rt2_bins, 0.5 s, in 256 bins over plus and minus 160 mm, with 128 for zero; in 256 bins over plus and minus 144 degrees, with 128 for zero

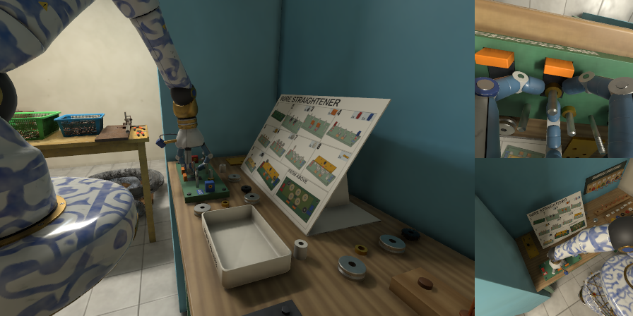R 381 350 19, 8 1 -100, 35 94 4, 25, tips 0 -21 132, 18 10 132, -18 10 132. Base. Camera 281 -360 280, 32 90 -29, 94 -33 1

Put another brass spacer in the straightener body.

0 129 124 156 128 128 128 201 128 126 129 129 129 129 126 129 129 128 128 128
